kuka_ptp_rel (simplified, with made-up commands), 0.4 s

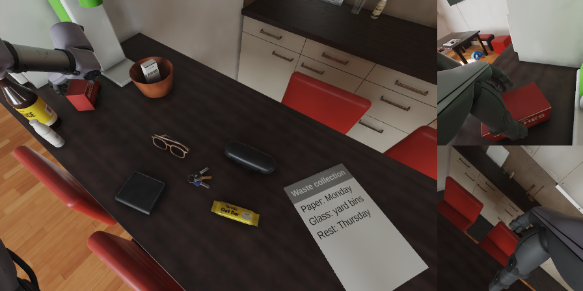R joints 83 30 65 -158 114 167, 619 -401 334, 0 0 -100, 100 0 0, 96, tips 15 -12 123, 26 105 124, 5 106 125, -16 106 122, -40 102 103. L joints -43 125 82 85 -66 152, 468 739 81, 27 21 -94, 62 -79 0, 77, tips 15 0 125, 25 -92 125, 5 -93 125, -15 -93 122, -38 -92 108. Torso joints 661. Base. Camera 220 34 550, 47 26 -84, 49 -87 0

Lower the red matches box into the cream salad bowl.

L: PTP_REL {A1 -3.06, A2 0.23, A3 -0.27, A4 -0.28, A5 2.28, A6 1.93}
L: GRIP(77.1)
